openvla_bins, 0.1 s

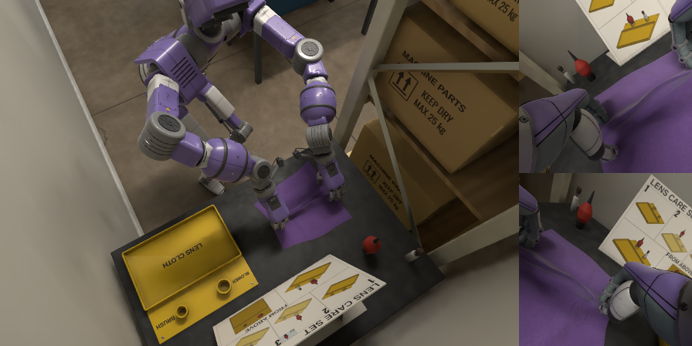R 63 147 1136, 1 45 89, 52 76 -39, 0, tips 16 43 122, 20 57 124, 4 56 124, -12 53 122. L 228 60 1192, 1 45 89, -52 -76 39, 48, tips 15 -16 125, 21 -78 126, 4 -78 125, -12 -77 122. Base. Camera 1110, -1 -45 -90

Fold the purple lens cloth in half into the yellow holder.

128 128 128 128 128 128 0 128 128 128 128 128 128 128 128 128 128 128 128 128 128 128 128 128 128 65 128 126 128 128 130 128 128 130 128 128 131 128 128 128 128
